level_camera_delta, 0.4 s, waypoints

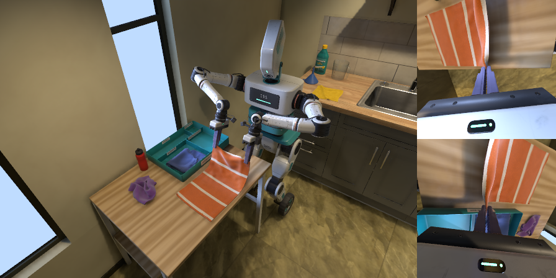R -26 984 1183, -22 94 -25, -62 -33 -71, 6. L 147 984 1032, -22 94 -25, 62 34 71, 4. Base. Camera 1132, -4 62 79, 100 7 0

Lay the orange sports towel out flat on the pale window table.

R553575561534500470501 L554576560534500470496 B500500500
